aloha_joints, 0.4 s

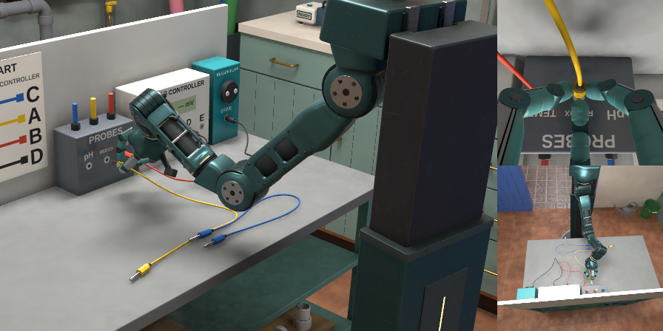R joints -23 35 90 -39 -105 -53, 653 152 84, 70 16 -70, 15 92 36, 12, tips 0 -16 152, 13 7 153, -10 6 150. Torso joints 620. Base. Camera -918 1075 849, 71 -59 -39, -62 -78 4
[-0.407, 0.616, 1.576, -0.685, -1.840, -0.924, 0.08, 0.000, -0.016, 0.152, 0.013, 0.007, 0.153, -0.010, 0.006, 0.150, 0.620, 0.000, 0.000, 0.000]

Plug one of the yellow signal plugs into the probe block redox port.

[-0.396, 0.675, 1.463, -0.669, -1.799, -0.910, 0.00, 0.000, -0.013, 0.150, 0.010, 0.003, 0.150, -0.010, 0.006, 0.150, 0.619, 0.000, 0.000, 0.000]
